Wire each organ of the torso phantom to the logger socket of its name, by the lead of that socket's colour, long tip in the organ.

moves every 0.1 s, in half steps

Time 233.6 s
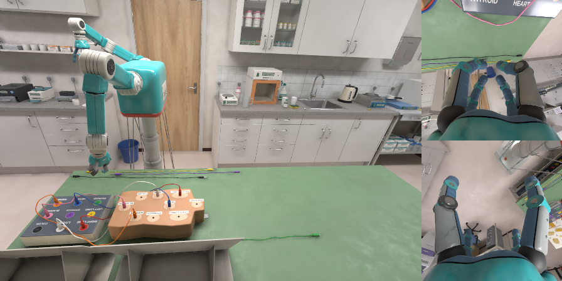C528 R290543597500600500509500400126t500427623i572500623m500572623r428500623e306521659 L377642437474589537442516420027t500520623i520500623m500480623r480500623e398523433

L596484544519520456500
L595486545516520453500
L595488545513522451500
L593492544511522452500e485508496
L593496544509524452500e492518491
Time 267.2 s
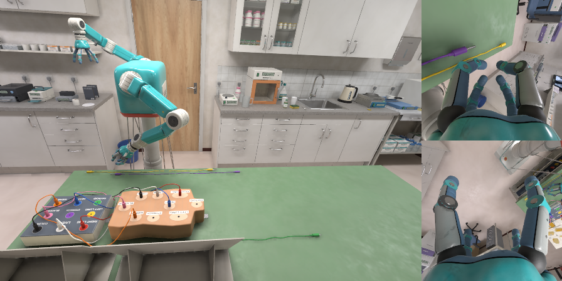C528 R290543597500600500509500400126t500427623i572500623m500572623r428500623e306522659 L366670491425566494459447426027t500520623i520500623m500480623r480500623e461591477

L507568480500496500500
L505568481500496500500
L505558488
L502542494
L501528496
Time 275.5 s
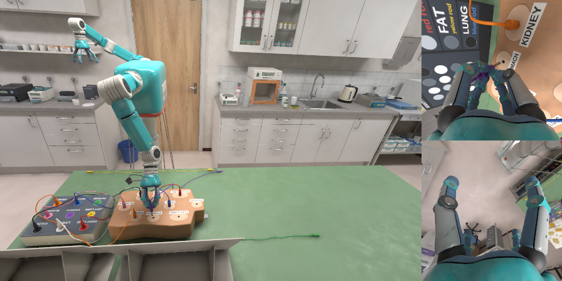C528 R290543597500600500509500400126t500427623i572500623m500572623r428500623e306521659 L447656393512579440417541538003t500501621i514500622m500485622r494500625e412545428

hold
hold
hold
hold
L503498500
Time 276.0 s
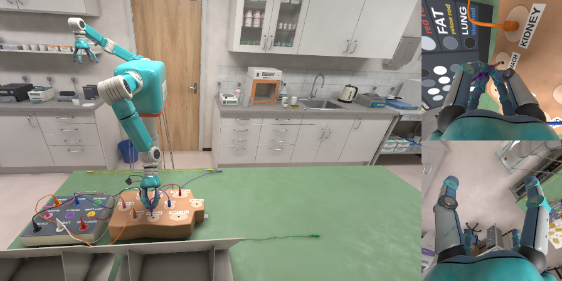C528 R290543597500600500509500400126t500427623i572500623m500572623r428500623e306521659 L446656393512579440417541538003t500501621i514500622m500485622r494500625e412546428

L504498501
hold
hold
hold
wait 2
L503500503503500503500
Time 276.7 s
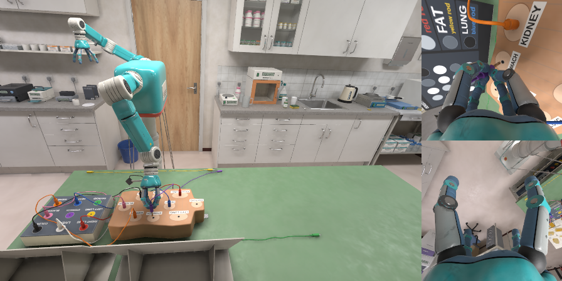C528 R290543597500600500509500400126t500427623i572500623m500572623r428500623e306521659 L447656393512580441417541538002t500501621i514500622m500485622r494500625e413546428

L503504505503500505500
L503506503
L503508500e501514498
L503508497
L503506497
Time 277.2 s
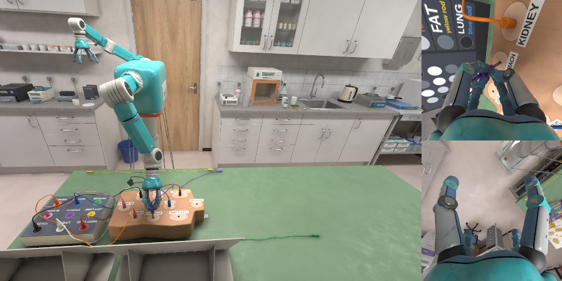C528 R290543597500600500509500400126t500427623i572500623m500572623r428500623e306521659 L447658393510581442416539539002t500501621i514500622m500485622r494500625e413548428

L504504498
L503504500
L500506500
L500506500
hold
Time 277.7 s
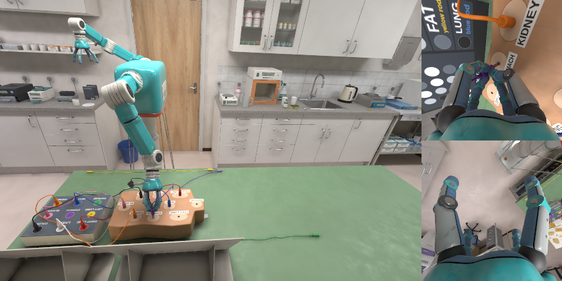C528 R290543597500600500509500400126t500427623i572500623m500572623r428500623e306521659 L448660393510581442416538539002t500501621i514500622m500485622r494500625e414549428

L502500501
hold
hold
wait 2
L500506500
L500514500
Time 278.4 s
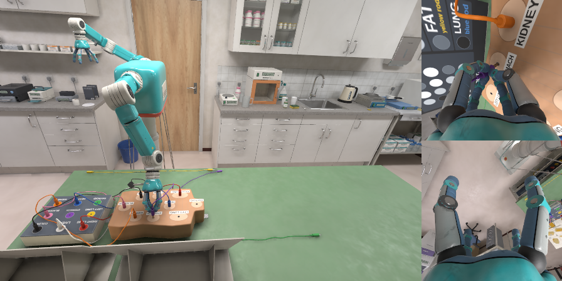C528 R290543597500600500509500400126t500427623i572500623m500572623r428500623e306521659 L448661393510581442416539539002t500501621i514500622m500485622r494500625e415550428

L500518500
L502522501t500476479i465500469m500536470r540500457
L500522500t500474475i462500464m500538465r542500451
L500524503t500471471i460500458m500541459r543500444
L500530503
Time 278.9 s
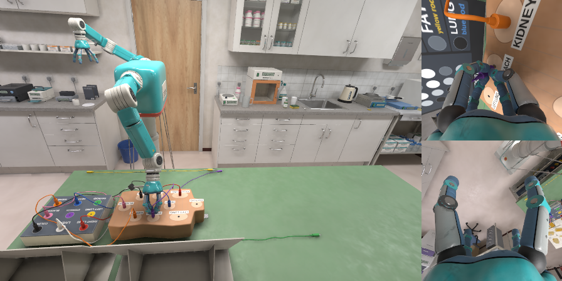C528 R290543598500600500509500400126t500427623i572500623m500572623r428500623e306521659 L447665394510580440416539538002t500500621i513500622m500485622r495500624e416553428

L500534503i460500459
hold
L502516504r543500445
hold
hold
L500508503t500475476i463500464m500539464r541500452
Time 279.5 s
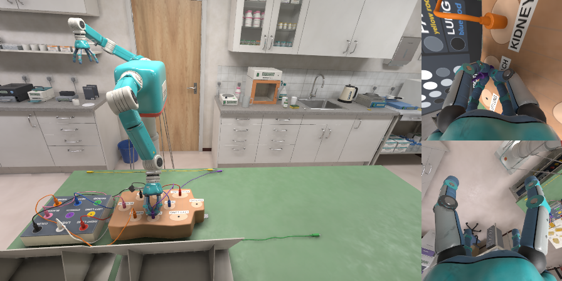C528 R290543598500600500509500400126t500427623i572500623m500572623r428500623e306521659 L447666394510579440417540538002t500500620i513500622m500485622r495500624e417555429

L500500503t500491490i476500483m500526483r525500477
L500498503t500511501i497500498m500505498r497500495
Lt500519503i507500501m500496501r486500499
Lt500518504i507500501m500495501
Li506500501m500495501
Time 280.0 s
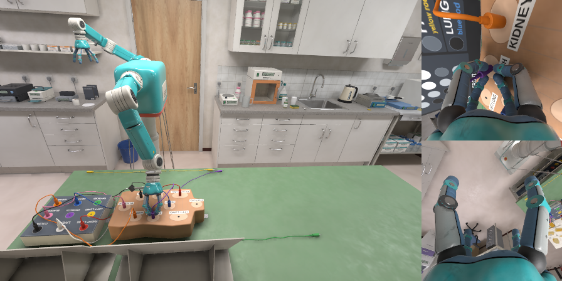C528 R290543598500600500509500400126t500427623i572500623m500572623r428500623e306521659 L447666394510580441416539539021t500515622i518500622m500481623r485500622e417555428

L501496498
Lt500504501i501500500m500499500r495500501
L499490504i499500500m500501500r495500501
L499482510t500503501
L498468514t500501501r498500501
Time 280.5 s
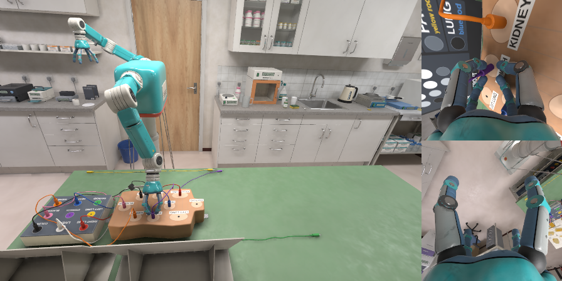C528 R290543597500600500509500400126t500427623i572500623m500572623r428500623e306521659 L447664395510581442416538539028t500521623i520500623m500480623r479500623e416553428

L497456519t500499500r501500500
L497438526
L497426529
L497422529
L498426524
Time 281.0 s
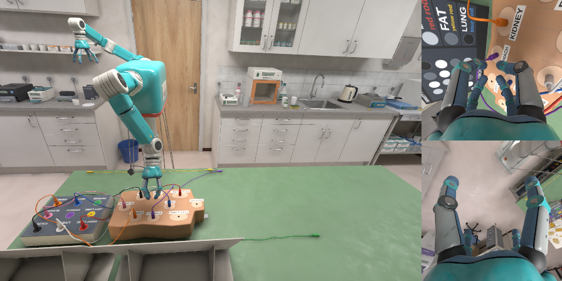C528 R290543597500600500509500400126t500427623i572500623m500572623r428500623e306521659 L446650401510580441416539539027t500520623i520500623m500480623r480500623e408539428

L499442517
L499458510502500501500
L499478504
L502492501
hold
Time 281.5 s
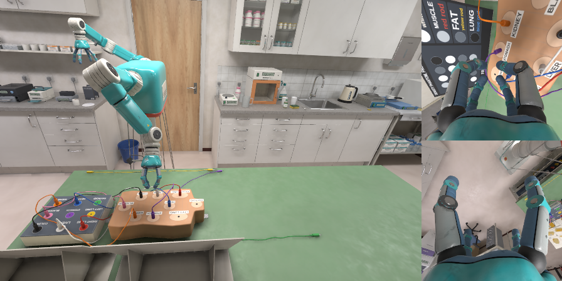C528 R290543597500600500509500400126t500427623i572500623m500572623r428500623e306521659 L445638404510581442416538539027t500520623i520500623m500480623r480500623e402533430

hold
hold
B496500500
B490500500
B483500500
B475500500
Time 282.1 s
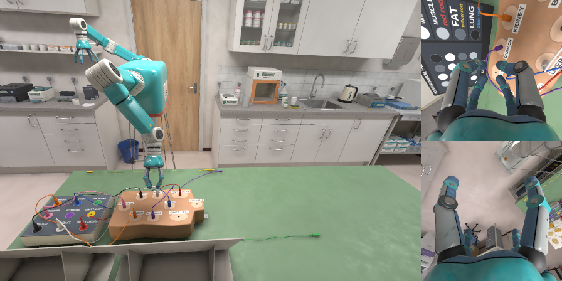C528 R293543598501600500509500400126t500427623i572500623m500572623r428500623e310521659 L449638404510581442416538539027t500520623i520500623m500480623r480500623e406533430

B468500500
B462500500
B455500500
B449500500
B444500500
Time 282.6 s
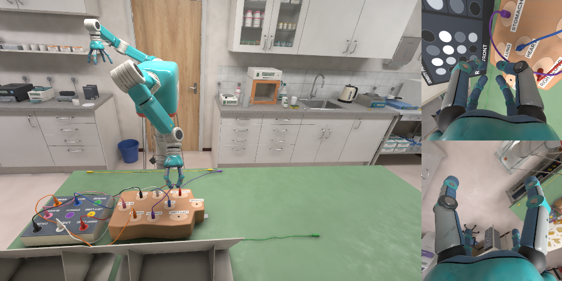C528 R316543600500600500509500400126t500427623i572500623m500572623r428500623e332521661 L472638406510581442416538539027t500520623i520500623m500480623r480500623e428533432

B440500500
B437500500
B433500500
B431500500
B429500500
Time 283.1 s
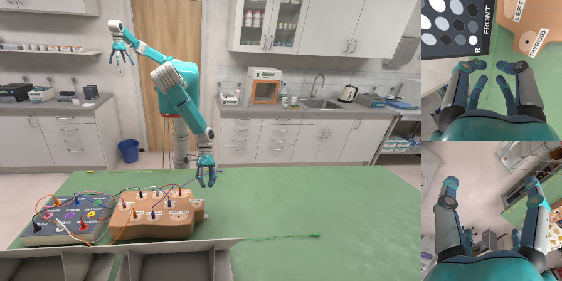C528 R351543603500600500509500400126t500427623i572500623m500572623r428500623e367521665 L507638410510581442416538539027t500520623i520500623m500480623r480500623e464533435

B428500500
B429500500
B430500500
B432500500
B435500500
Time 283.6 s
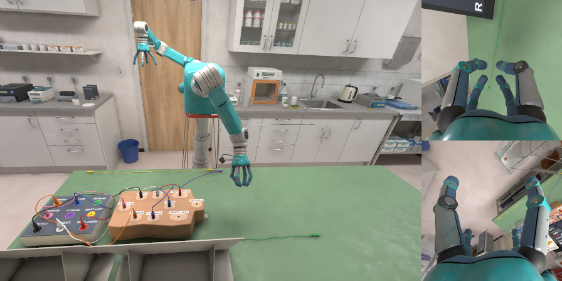C528 R390543607500600500509500400126t500427623i572500623m500572623r428500623e406521668 L546638413510581442416538539027t500520623i520500623m500480623r480500623e502533439

B438500500
B441500500
B446500500
B452500500
B458500500
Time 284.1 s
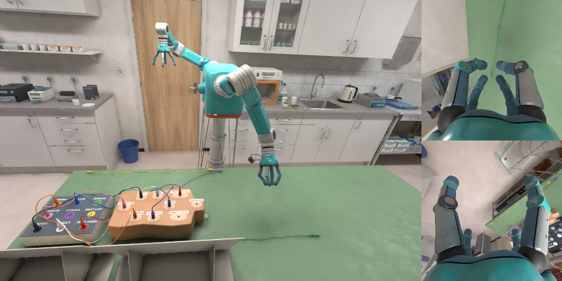C528 R419542609500600500509500400126t500427623i572500623m500572623r428500623e437521671 L575638416509581442416538539027t500520623i520500623m500480623r480500623e533533441

B464500500
B471500500
B478500500
B486500500
B493500500
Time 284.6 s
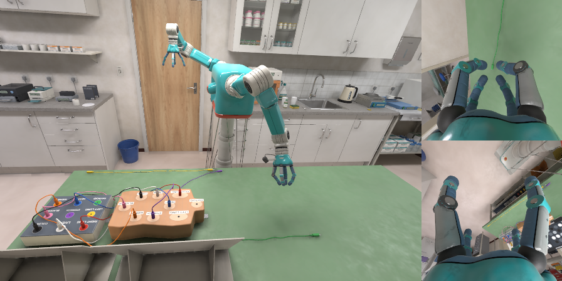C528 R435542611500600500509500400126t500427623i572500623m500572623r428500623e451521672 L591638417509581442416538539027t500520623i520500623m500480623r480500623e547533443

hold
hold
hold
hold
hold
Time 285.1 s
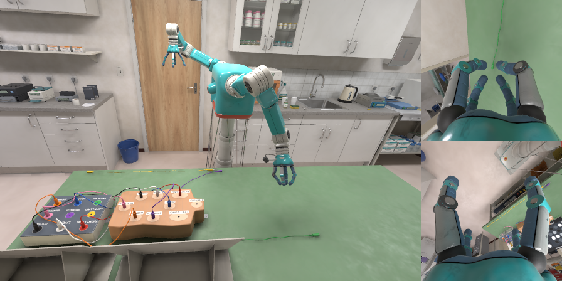C528 R436543611500600500509500400126t500427623i572500623m500572623r428500623e452521672 L592638417510581442416538539027t500520623i520500623m500480623r480500623e548533443

R500504500 L500504500
R500516500e500520500 L500516500e500518500
R500530500e500536500 L500530500e499534502
R502542501e500546500 L500542500e500544500
R503550500e497550503 L501550498e507550498
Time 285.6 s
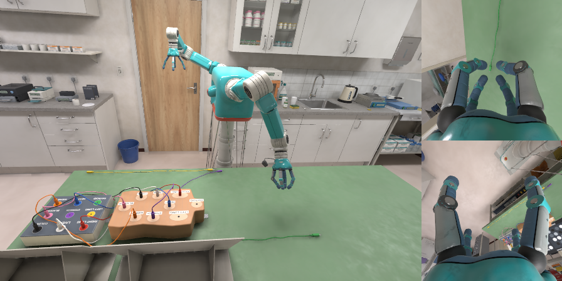C528 R436548611500600500509500400126t500427623i572500623m500572623r428500623e451528672 L591644417510581442416538539027t500520623i520500623m500480623r480500623e548539443

R502546501e497546503 L503548500e506548499
R500540500e499542502 L502540501e503544500
R500538500e500540500 L502536501e500540500
R502538501e500540500 L502536501e500540500
R503536500e500540500 L500538500e500540500
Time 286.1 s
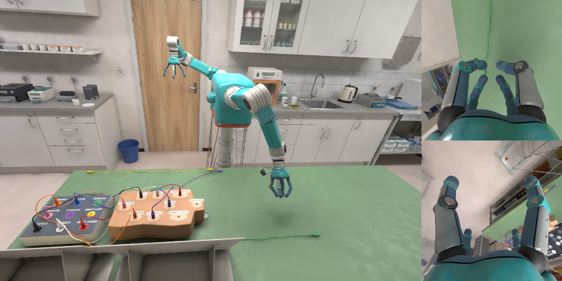C528 R436562611500600500509500400126t500427623i572500623m500572623r428500623e451540673 L592657417510581442416538539027t500520623i520500623m500480623r480500623e549551443

R503536500e500540500 L500540500e500542500
R500532500e500538497 L502532501e496538502
R500518500e501528496 L502518501e493526502
hold
hold
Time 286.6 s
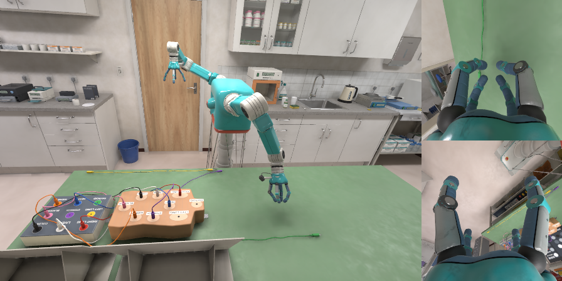C528 R436569611500600500509500400126t500427623i572500623m500572623r428500623e451548672 L591664418510581442416538539027t500520623i520500623m500480623r480500623e548559443

L501498498
hold
hold
L487498515506506502500
L473494532512514505500
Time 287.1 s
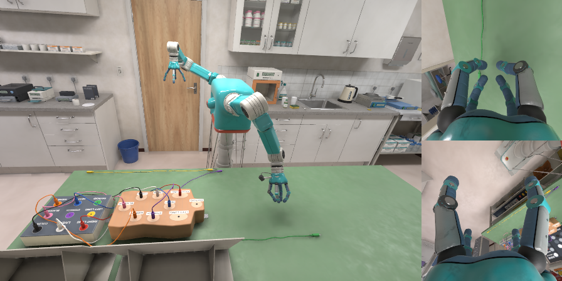C528 R436569611500600500509500400126t500427623i572500623m500572623r428500623e451548672 L590664419508582443417537541027t500520623i520500623m500480623r480500623e547559443

L459490549516526508500
L447490563523536514500
L442490569527544517500
L442490566529550519500
L445490563529554522500
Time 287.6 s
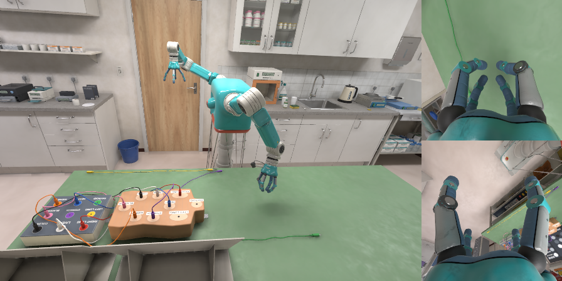C528 R436569611500600500509500400126t500427623i572500623m500572623r428500623e451548672 L575662435481591464434515574026t500520623i520500623m500480623r480500623e544555444

L447490560526554525500
L451492555527556527500
L455494551527558527500
L460494548527558527500
L460494545525558529500
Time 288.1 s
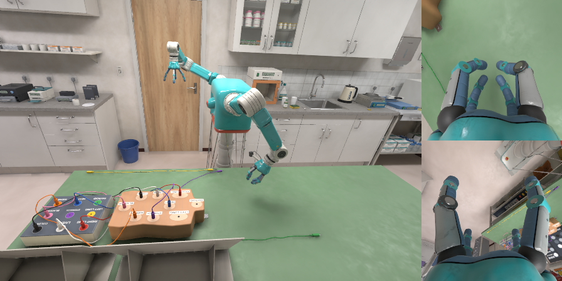C528 R436569611500600500509500400126t500427623i572500623m500572623r428500623e451548672 L562661449452588501476485596026t500520623i520500623m500480623r480500623e545556444

L461494543522558529500
L464494540522558529500
L465494539522560529500
L466496537521560531500
L466496537521558531500
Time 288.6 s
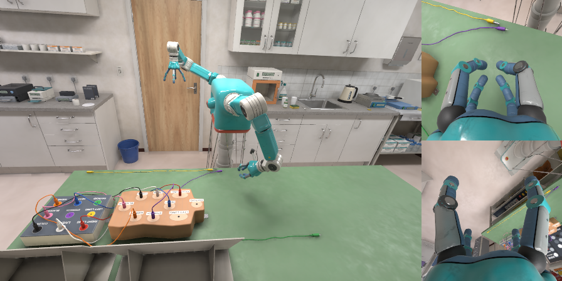C528 R436569611500600500509500400126t500427623i572500623m500572623r428500623e451548672 L551660463445565553541465584026t500520623i520500623m500480623r480500623e547560443

L465496536521558531500
L466496534518560531500
L466496534518560531500
L468496536518560531500
L469494534517558533500
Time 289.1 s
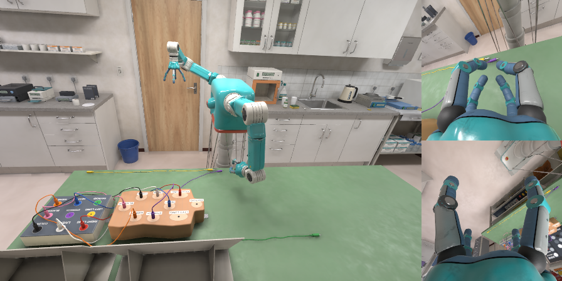C528 R436569611500600500509500400126t500427623i572500623m500572623r428500623e451548672 L541659473470538588587473541026t500520623i520500623m500480623r480500623e549567441

L467494533516558531500
L466496534516560531500
L466496534516560531500
L466496534513560532500
L467496533513560532500
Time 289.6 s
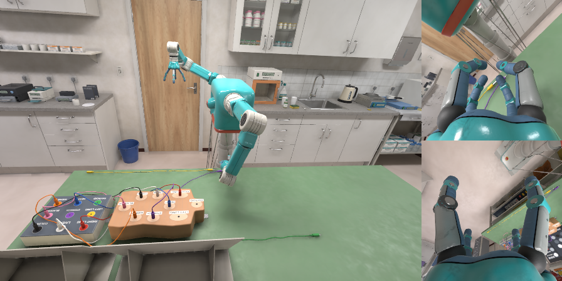C528 R436569611500600500509500400126t500427623i572500623m500572623r428500623e451548672 L532657483515521597599500485026t500520623i520500623m500480623r480500623e548577439

R502498501 L469496534511560533500
L469496534511560533500
L468494536511560533500
L468494536510560535500
L468494536507558535500
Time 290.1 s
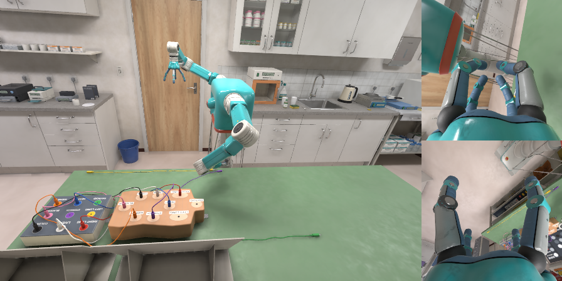C528 R436569611500600500509500400126t500427623i572500623m500572623r428500623e451548672 L524656492560523577570533436026t500520623i520500623m500480623r480500623e540591439

L468494536509558536500
L468496536509558536500
L469498537508556538500
L468498538508556538500
L465500541509556539500
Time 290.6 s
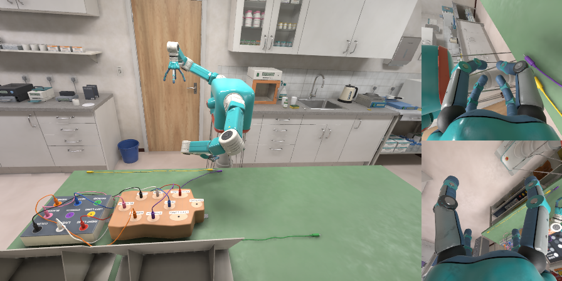C528 R436569611500600500509500400126t500427623i572500623m500572623r428500623e451548672 L515656502581544540512554417026t500520623i520500623m500480623r480500623e526603442

L466504544508554540500e430532525
L464514546506550536500e424526528
L463526544504542532500e426524532
L476534529502524517500e447516526
L493534512497506503500e474512515
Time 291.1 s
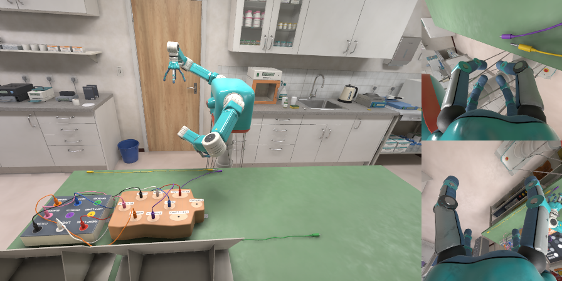C528 R436569611500600500509500400126t500427623i572500623m500572623r428500623e451548672 L506661512575566510462554425026t500520623i520500623m500480623r480500623e508610449

L502522501
hold
hold
L502498501
L500500500t500501500i501500500m500499500r499500500
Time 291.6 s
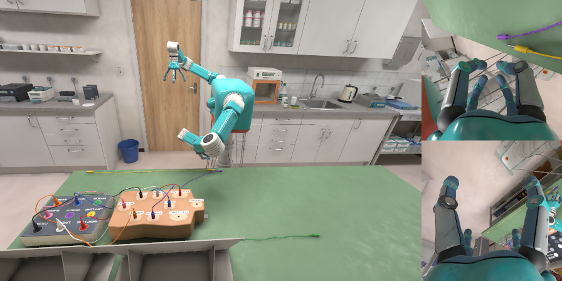C528 R436569611500600500509500400126t500427623i572500623m500572623r428500623e451548672 L506666512575566509462553424026t500520623i520500623m500480623r480500623e507611450

L504514495
L506532490
L509552486
L508566484
L507564485
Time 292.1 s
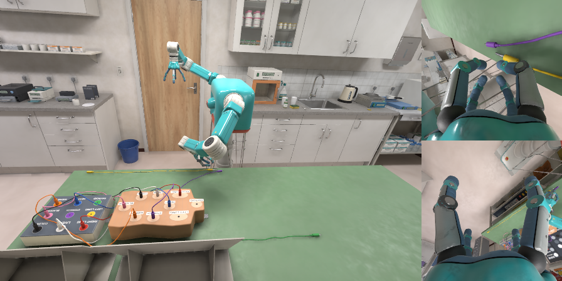C528 R436569611500600500509500400126t500427623i572500623m500572623r428500623e451548672 L507679509575566509463554424028t500521623i521500623m500479623r479500623e510616451

L506554490
L504540495500502500500
L503528500
L503516500
L500510500t500496500i496500500m500504500r504500500
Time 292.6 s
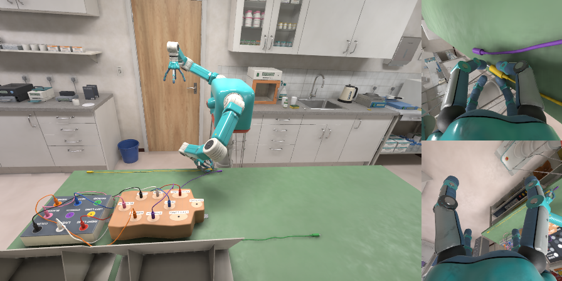C528 R436569611500600500509500400126t500427623i572500623m500572623r428500623e451548672 L508687508575565509462554425026t500519622i521500623m500479623r481500622e510620453

L500510500t500497501i495500500m500505500r503500501
L500510500t500503501m500505500r497500501
L500510497i495500500m500505500
Li495500500m500505500
Li495500500m500505500
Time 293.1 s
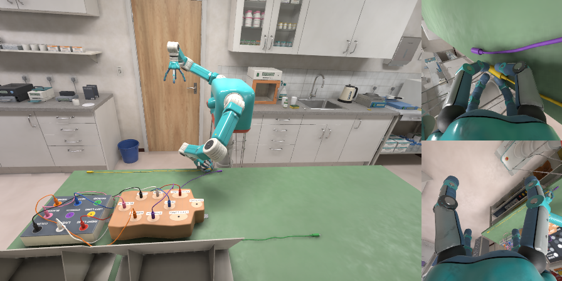C528 R436569611500600500509500400126t500427623i572500623m500572623r428500623e451548672 L508688508575565509462554425017t500516621i514500623m500486623r484500621e510621454

Li495500500m500505500
Li495500500m500506500
Li495500500m500506500
Li494500500m500506500
Li494500499m500506499
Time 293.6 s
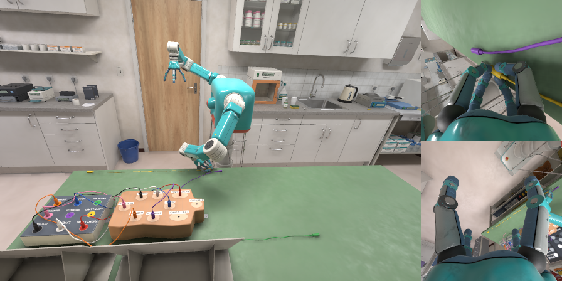C528 R436569611500600500509500400126t500427623i572500623m500572623r428500623e451548672 L508688508575565509462554425011t500516621i508500624m500492624r484500621e510621454

Lt500497499i489500493m500511493r505500498
Lt500484491i471500476m500529475r524500485
Lt500473481i461500456m500540455r537500468
Lt500470476i459500450m500541449r539500462
L500510497m500540451r538500463
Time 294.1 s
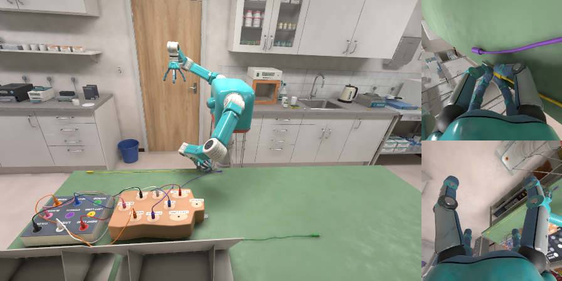C528 R436569611500600500509500400126t500427623i572500623m500572623r428500623e451548672 L507688508576565509462554425004t500513620i505500622m500495622r486500621e510621454

Lt500473478i461500453
hold
hold
hold
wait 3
L501504496
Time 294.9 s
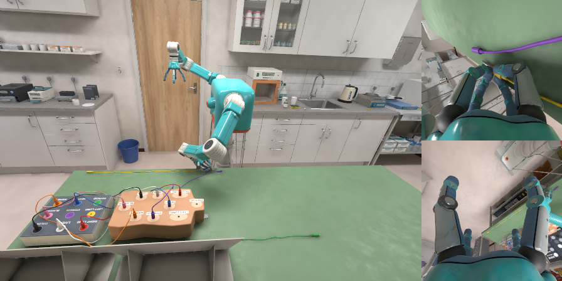C528 R436569611500600500509500400126t500427623i572500623m500572623r428500623e451548672 L507688508576564509463554425004t500512620i505500622m500496622r485500621e510621454

L501496496
L500484497
L497470497m500538454r538500462
L496462499t500478484i465500463m500535463r535500470
L497466500t500482488i469500471m500531471r530500477
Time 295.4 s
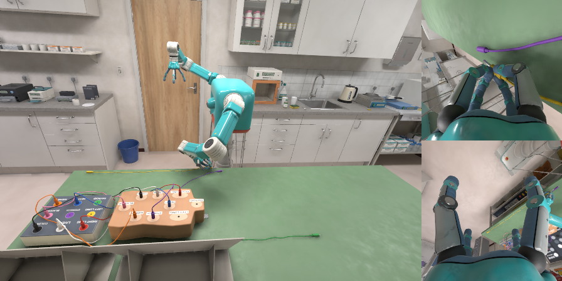C528 R436569611500600500509500400126t500427623i572500623m500572623r428500623e451548672 L506683508575565509462554425003t500513620i505500622m500496621r485500621e510618452

L499480502
L500492500
hold
hold
L497480500
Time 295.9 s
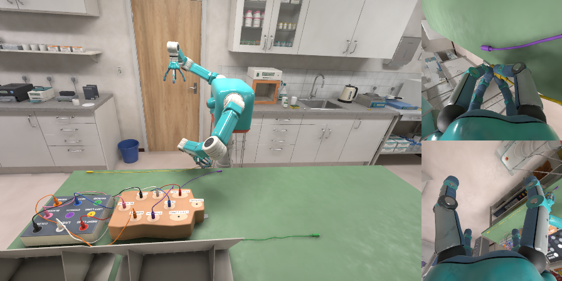C528 R436569611500600500509500400126t500427623i572500623m500572623r428500623e451548672 L506680508575565509462554425003t500513620i505500622m500496621r485500621e509617452

L494458501500500503500
L491434498501498508500
L490412494503500515500
L483394483502500523500
L479390466504500527500
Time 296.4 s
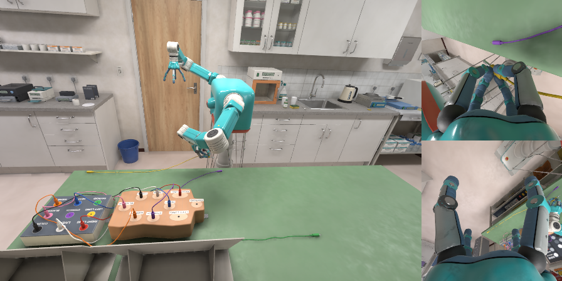C528 R436569611500600500509500400126t500427623i572500623m500572623r428500623e451548672 L501658505565575510455549425003t500513620i505500622m500496621r485500621e511603446

L473404441506500531500
L469426419505500535500t500479485i465500465m500534466r533500472
L467454402503500537500t500476482i463500459m500536460r536500467
L468478392505500538500t500474479i461500454m500538454r539500462
L467496387504502539500t500478484i464500463m500535463r535500470
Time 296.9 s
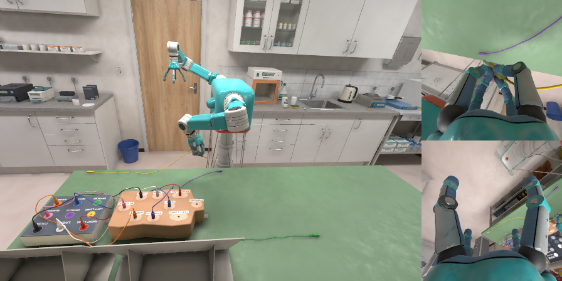C528 R436569611500600500509500400126t500427623i572500623m500572623r428500623e451548672 L491645480535592515441534427003t500513620i505500622m500497621r486500621e531572439

L469506388502502541500t500482488i469500471m500531471r530500477
L470508389502502544500t500481487i467500468m500532469r532500475
L470506389504502545500t500478483i464500462m500535462r535500469
L472502388501502545500t500475480i462500456m500537457r537500464
L474498387501502545500t500476481i462500457m500537458r537500465
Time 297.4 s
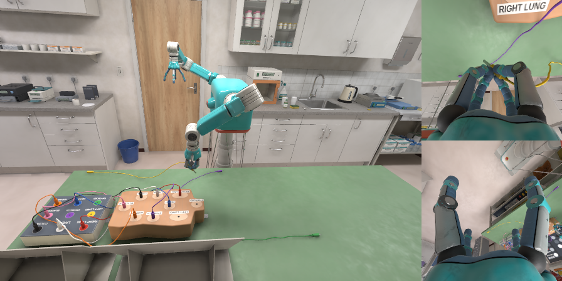C528 R436569611500600500509500400126t500427623i572500623m500572623r428500623e451548672 L483647452499599516432511427003t500513620i505500622m500497621r486500621e542551445

L478488385500502544500t500475480i462500456m500537457r537500464
L481480385500502544500t500479485i466500465m500534466r533500472
L487470388498502543500t500482488i469500471m500531471r530500477
L491460389498502543500
L497452391498502540500i468500471
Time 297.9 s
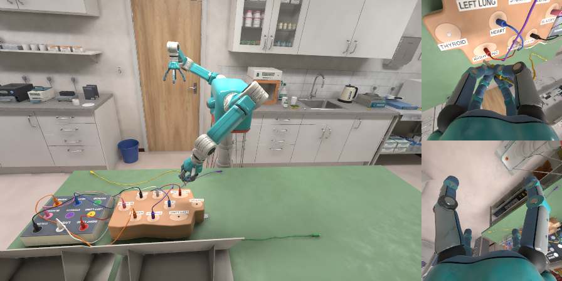C528 R436569611500600500509500400126t500427623i572500623m500572623r428500623e451548672 L477640417457589515434480428003t500513620i505500622m500497621r485500621e547549447

L500450393499500536500
L500464391499500533500
L501490396497500529500
L501544433498500522500t500480486i467500467m500532468r532500474
L499586473498500514500t500481487i467500469m500532470r531500476
